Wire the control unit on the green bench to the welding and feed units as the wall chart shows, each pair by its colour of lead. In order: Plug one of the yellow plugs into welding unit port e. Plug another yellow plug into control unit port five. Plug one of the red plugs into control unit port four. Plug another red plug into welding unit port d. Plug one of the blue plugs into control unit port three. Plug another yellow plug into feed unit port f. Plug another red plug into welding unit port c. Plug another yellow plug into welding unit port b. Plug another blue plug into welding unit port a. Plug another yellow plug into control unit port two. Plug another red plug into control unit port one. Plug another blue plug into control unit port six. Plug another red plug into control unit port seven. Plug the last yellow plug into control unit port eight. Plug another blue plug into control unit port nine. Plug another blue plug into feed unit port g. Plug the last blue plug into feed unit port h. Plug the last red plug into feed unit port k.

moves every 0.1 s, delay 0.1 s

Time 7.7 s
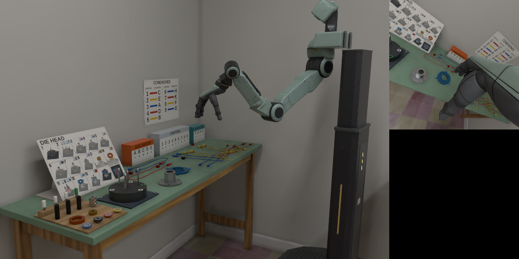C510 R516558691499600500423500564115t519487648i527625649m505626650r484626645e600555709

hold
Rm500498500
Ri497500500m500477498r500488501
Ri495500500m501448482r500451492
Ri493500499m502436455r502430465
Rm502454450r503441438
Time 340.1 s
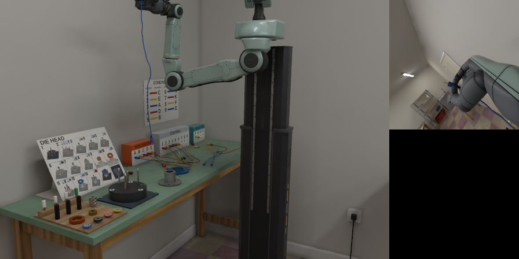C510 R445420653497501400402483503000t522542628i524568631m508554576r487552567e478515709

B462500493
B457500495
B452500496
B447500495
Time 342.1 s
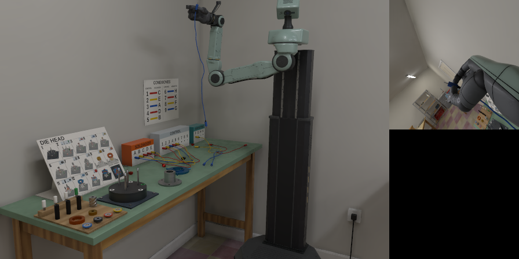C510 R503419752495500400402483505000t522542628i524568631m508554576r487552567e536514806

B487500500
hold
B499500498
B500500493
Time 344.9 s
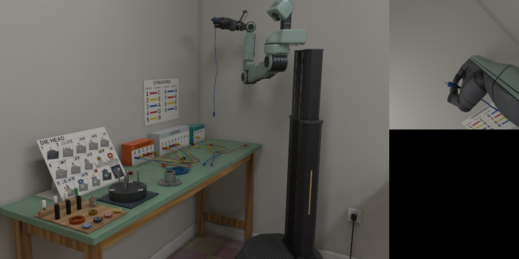C510 R536419880415500448449483584000t522542628i524568631m508554576r487552567e600515883

B500500452
B501500456
B500500461
R498500499 B500500466
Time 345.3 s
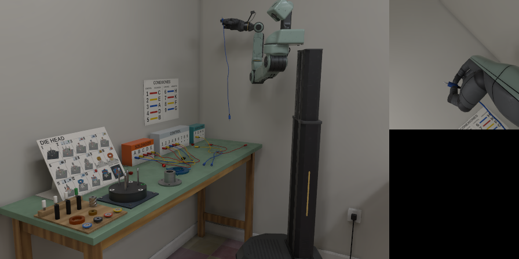C510 R549419894408500460461483590000t522542628i524568631m508554576r487552567e614515888

B500500471
R500499499 B500500477
B500500483
R498500499 B500500489
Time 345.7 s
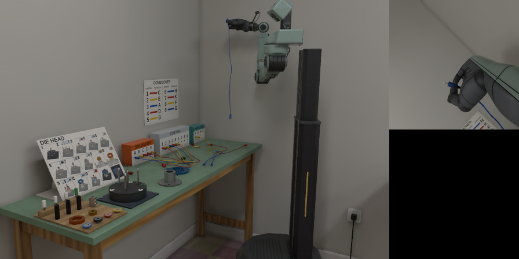C510 R558419900405500467468483593000t522542628i524568631m508554576r487552567e621514890

R498500499
hold
hold
hold
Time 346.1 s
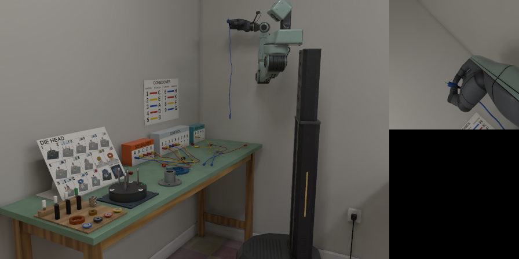C510 R558419901405500468469483593000t522542628i524568631m508554576r487552567e622514890

hold
hold
hold
hold
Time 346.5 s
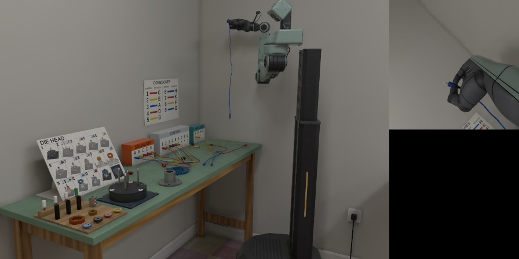C510 R558419901405500468469483593000t522542628i524568631m508554576r487552567e622514890

hold
hold
hold
hold
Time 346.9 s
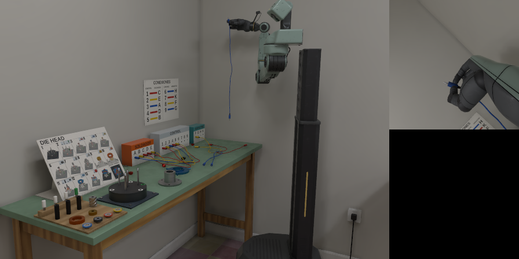C510 R558419901405500468468483593000t522542628i524568631m508554576r487552567e622514890

hold
hold
hold
hold
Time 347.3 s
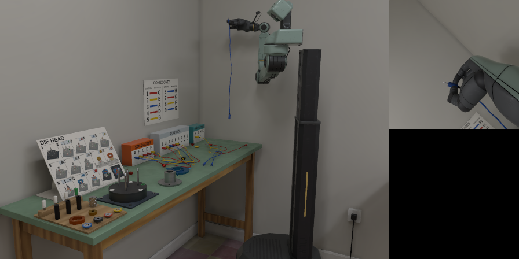C510 R558419901405500468468483593000t522542628i524568631m508554576r487552567e622514890

hold
hold
hold
hold
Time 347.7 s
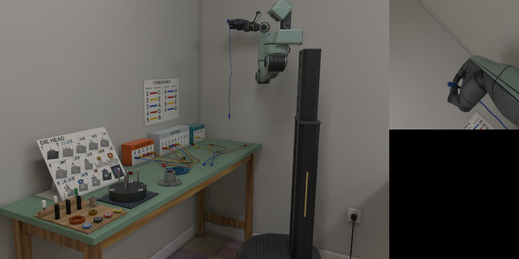C510 R558419901405500468468483593000t522542628i524568631m508554576r487552567e622514890

hold
hold
hold
hold
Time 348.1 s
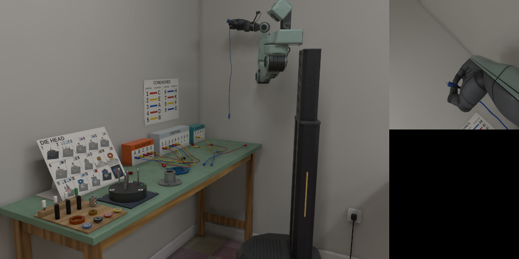C510 R558419901405500468469483593000t522542628i524568631m508554576r487552567e622514890

hold
hold
hold
hold
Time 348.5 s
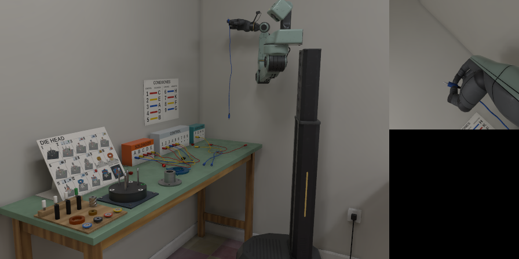C510 R558419901405500468469483593000t522542628i524568631m508554576r487552567e622514890

hold
hold
hold
hold
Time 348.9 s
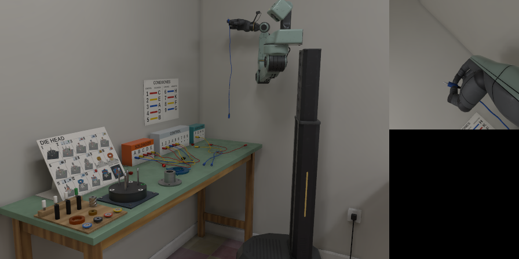C510 R558419901405500468469483593000t522542628i524568631m508554576r487552567e622514890

hold
hold
hold
hold
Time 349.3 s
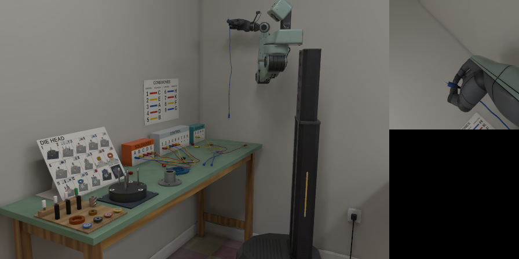C510 R558419901405500468468483593000t522542628i524568631m508554576r487552567e622514890

hold
hold
hold
hold
